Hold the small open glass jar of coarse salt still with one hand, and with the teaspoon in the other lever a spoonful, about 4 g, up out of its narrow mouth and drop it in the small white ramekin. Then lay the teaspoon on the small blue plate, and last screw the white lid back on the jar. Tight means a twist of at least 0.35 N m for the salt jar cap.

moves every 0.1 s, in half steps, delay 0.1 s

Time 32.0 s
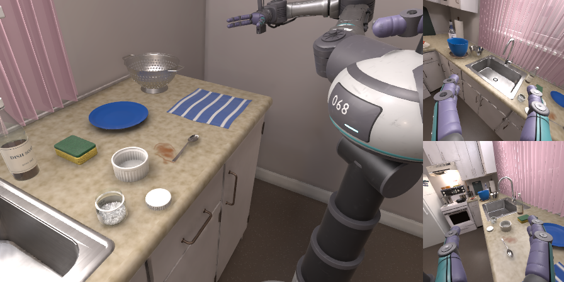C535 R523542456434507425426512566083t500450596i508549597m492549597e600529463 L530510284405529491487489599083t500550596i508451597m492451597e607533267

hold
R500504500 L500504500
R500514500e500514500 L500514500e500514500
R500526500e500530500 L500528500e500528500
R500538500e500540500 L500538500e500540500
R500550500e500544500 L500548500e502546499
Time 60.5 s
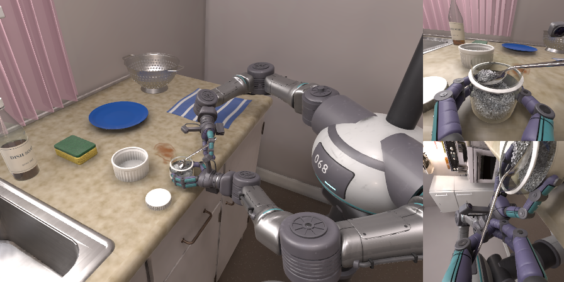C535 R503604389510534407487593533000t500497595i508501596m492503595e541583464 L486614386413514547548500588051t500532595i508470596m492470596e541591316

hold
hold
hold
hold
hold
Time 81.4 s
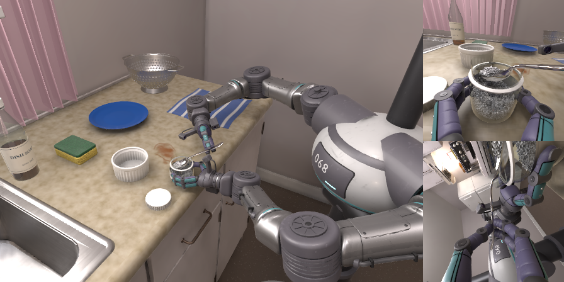C535 R503600391521510403527595516000t500495596i508504596m492503596e539586463 L486614386413514548548500588051t500533595i508470596m492470596e541591316

R513508501495500533500
R510512502494500531500
R507514501494500531500
R504512500495500533500
R503510501496500530500
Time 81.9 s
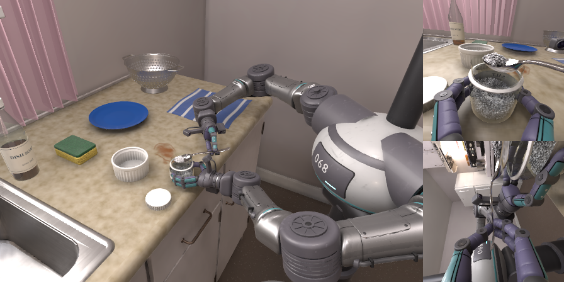C535 R506603392518511402493599510000t500495596i508504596m492503596e543585465 L486614386413514547548500588051t500533595i508470596m492470596e541591316

R503508501495500524500
R500504500497500514500
R500502500
hold
hold
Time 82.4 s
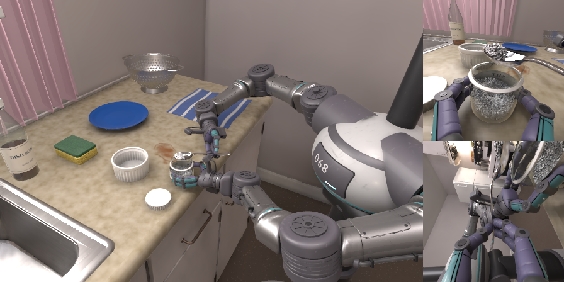C535 R506604392516511402478597508000t500495596i508504596m492503596e543585465 L486614386413514547548500588051t500533595i508470596m492470596e541591316

hold
hold
hold
R491490499499502498500
R480482498500506496500i500488494m500492496
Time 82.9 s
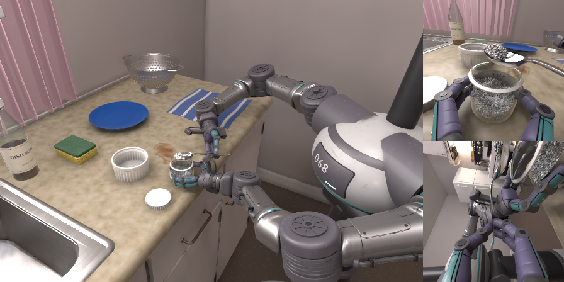C535 R506605392516511402479597508000t500495596i508504596m492503596e543585465 L486614386413514547548500588051t500533595i508470596m492470596e541591316

R469478498501508491500
R461478500502510488500
R454478498502512488500
R446480497502514488500
R443486499501514487500e474512481
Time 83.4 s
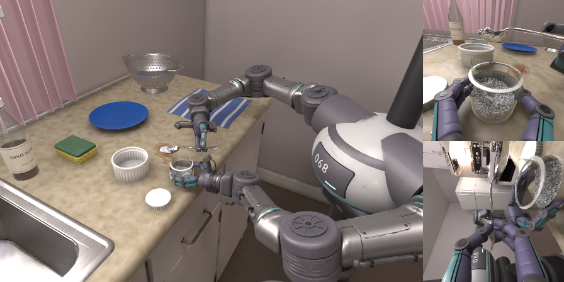C535 R495599392508511401489599510000t500495596i508504596m492503596e538585462 L486614386413514547548500588051t500533595i508470596m492470596e541591316

R443490499500514489500
R447494499501514491500
R452498499499512494500
R460502498500510496500
R471504497501508497500
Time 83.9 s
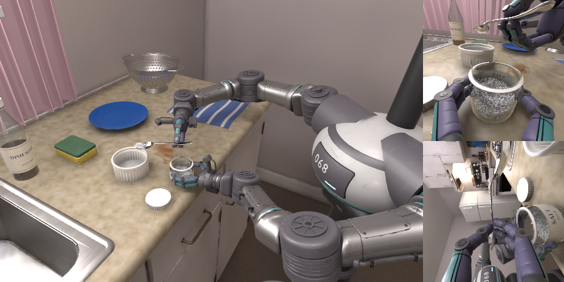C535 R480597391497511401499599511000t500495596i508504596m492503596e532588457 L486614386413514547548500588051t500533595i508470596m492470596e541591316

R485502500
R496502502500502500500
hold
hold
hold
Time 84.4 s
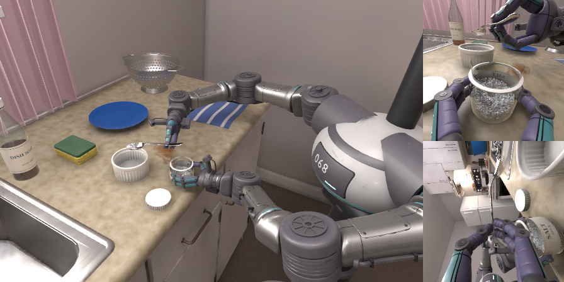C535 R477598391494511401500599511000t500495596i508504596m492503596e531588456 L486614386413514547548500588051t500533595i508470596m492470596e541591316

hold
hold
R497494499497500484500
R493490499497500468500
R489488500497500458500
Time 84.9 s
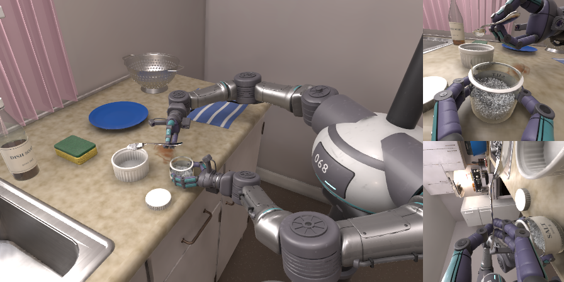C535 R477597391495511401508599510000t500495596i508504596m492503596e530587455 L486614386413514547548500588051t500533595i508470596m492470596e541591316

R487488501497500453500
R483486501497500451500
R478486501496500450500
R475486502497500447500
R470486502496500445500
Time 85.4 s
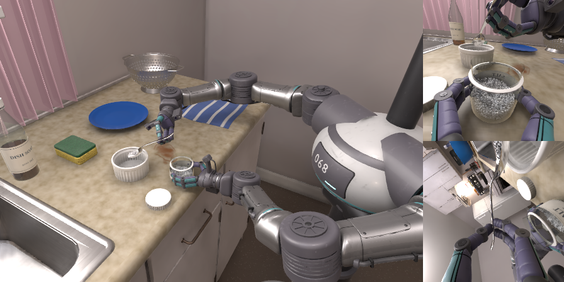C535 R473594391499509400547588508000t500495596i508504596m492504596e526586451 L486614386413514547548500588051t500533595i508470596m492470596e541591316

R466484502496500445500e468500457
R466484502497500447500
R470488502497500451500
R475488502498500460500
R485492500499500477500
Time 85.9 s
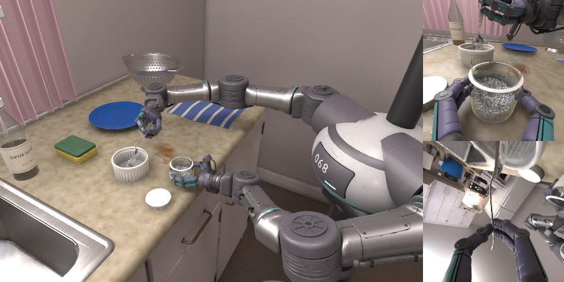C535 R464590392503505400586551505000t500495596i508504596m492504596e517584437 L486614386413514547548500588051t500533595i508470596m492470596e541591316

hold
hold
hold
hold
hold
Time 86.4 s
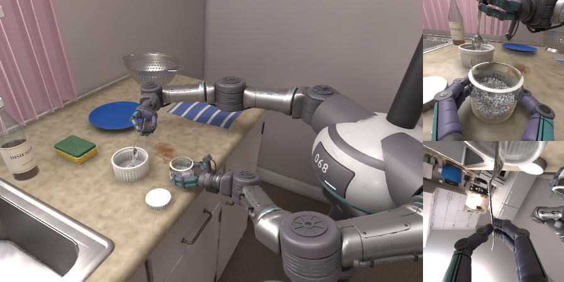C535 R462589392503504400589546505000t500495596i508504596m492504596e516584436 L486614386413514547548500588051t500533595i508470596m492470596e541591316

hold
R510490498502504514500
R519482494505510531500
R520478496510514537500
R515480496517514539500
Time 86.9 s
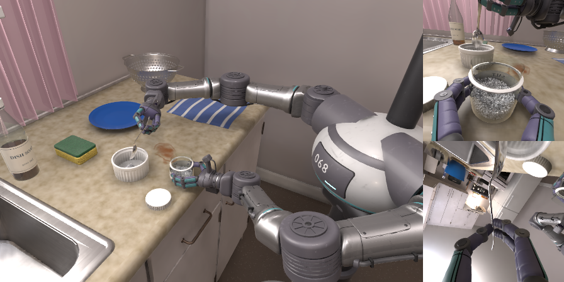C535 R465586391496508400579561502000t500495596i508504596m492504596e521582445 L486614386413514547548500588051t500533595i508470596m492470596e541591316

R505484496525514537500
R496488500534514533500
R487490501539514529500
R484494503542514526500e503476501
R481496502543514525500e504476498
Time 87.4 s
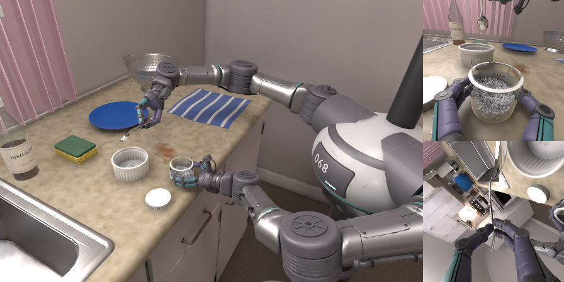C535 R463584391477535409558580516000t500495596i508504596m492504596e525576450 L486614386413514548548500588051t500533595i508470596m492470596e541591316

R479496502543514525500e499472494
R482494503541514524500e499472494
R485496504535512520500
R492498501520508511500
hold
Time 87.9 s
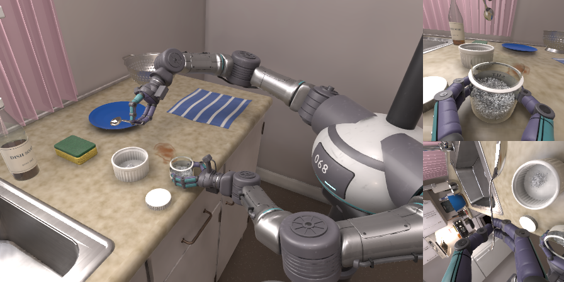C535 R458583392459556428546581537000t500495596i508504596m492504596e525570448 L486614386413514548548500588051t500533595i508470596m492470596e541591316

hold
hold
R486518523501510491500
R469538548501522482500
R460548565504532479500
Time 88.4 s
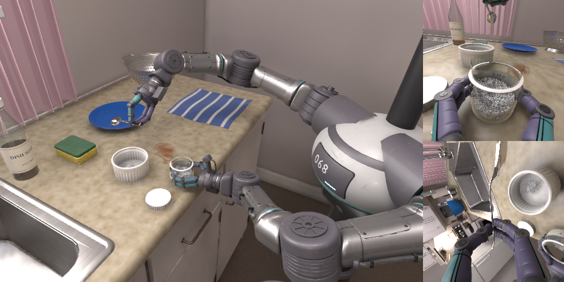C535 R456586396458558431552578534000t500495596i508504596m492504596e525570448 L486614386413514547548500588051t500533595i508470596m492470596e541591316

R459548576507536480500m500493497
R460542585508538488500
R459536587510540493500
R461528591514542498500
R464522594519542503500e497508499
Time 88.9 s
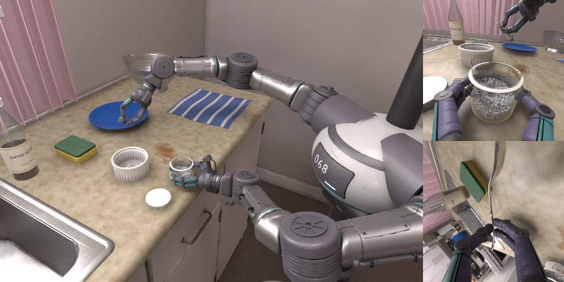C535 R445598418445569453570569517000t500495596i508504596m492504596e524571447 L486614386413514547548500588051t500533595i508470596m492470596e541591316

R467520595519540509500e498508501
R468520592521538513500e498498496
R473518584522534515500e496486491
R479520572519528514500e494488487
R489532546511516510500e495502493
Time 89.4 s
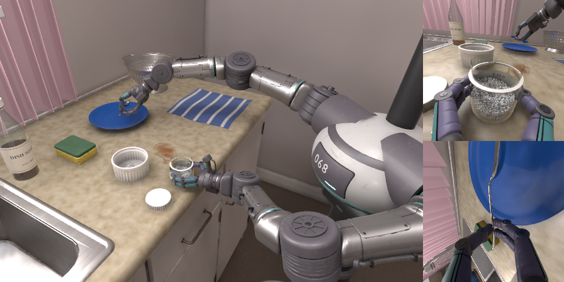C535 R435605445426567491567574505000t500495596i508504596m492504596e522571445 L486614386413514547548500588051t500533595i508470596m492470596e541591316

R496544517
R499540503
R500526500502500499500t500510495i500491495m500494497
R502512499t500503498i500497498m500498499
R501502497500500500500t500499500i500501500m500501500
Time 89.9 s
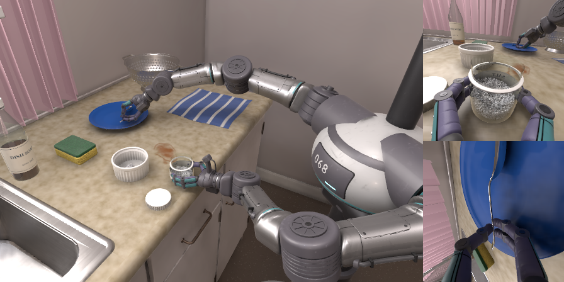C535 R435613448425565494565576506000t500495596i508504596m492504596e521574445 L486614386413514547548500588051t500533595i508470596m492470596e541591316

hold
Rt500499500m500501500
Ri500501500m500501500
Rt500497500i500503500m500503500
Rt500495500i500506500m500506500
